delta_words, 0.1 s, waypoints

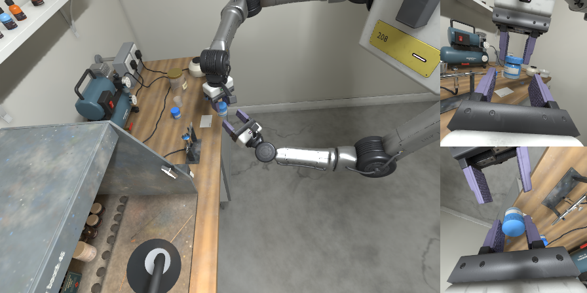R -67 564 630, 0 100 0, -79 0 -61, 38. L -30 606 590, -64 -34 69, 74 0 68, 62. Base. Camera 731, -10 79 61, 99 12 0

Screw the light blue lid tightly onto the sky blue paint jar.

R left 45 away 49 tipaway 0 close 38 L right 22 near 24 tipaway 0 B500500500
